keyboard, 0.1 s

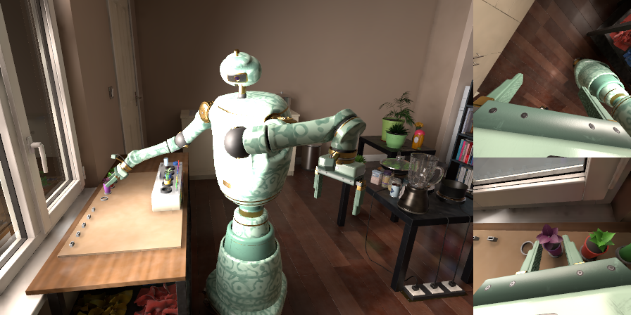R -715 699 1509, -71 64 -31, -40 0 92, 41. L 278 380 720, 1 100 0, -62 0 78, 110. Base. Camera 772, 0 33 94, 100 -1 0

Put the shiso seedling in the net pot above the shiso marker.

R> x3
